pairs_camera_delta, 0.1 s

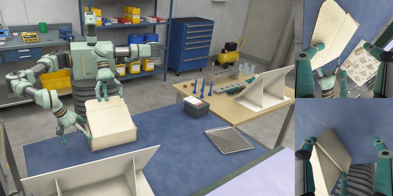R -332 175 1113, 36 71 60, -77 -13 62, 142, tips 0 -82 146, 71 40 146, -71 41 147. L -194 -1 1148, 18 98 -1, 98 -18 -13, 108, tips 0 63 146, 54 -31 147, -54 -30 147. Base. Camera 764, 4 -88 -47

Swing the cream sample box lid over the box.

R: position x=-2 y=+13 z=+7 rotation rx=-1.0 ry=-1.5 rz=+1.6 grip=-9 thumb thumb_x=+0 thumb_y=+19 thumb_z=+5 index index_x=+0 index_y=+0 index_z=+0 middle middle_x=+35 middle_y=-18 middle_z=+6 | L: position x=-20 y=+43 z=+40 rotation rx=-0.8 ry=+0.1 rz=-0.3 grip=+2 thumb thumb_x=+0 thumb_y=+0 thumb_z=+0 index index_x=+2 index_y=-2 index_z=-1 middle middle_x=+0 middle_y=+0 middle_z=+0 | base forward=+0 left=+0 turn_left=+0.0
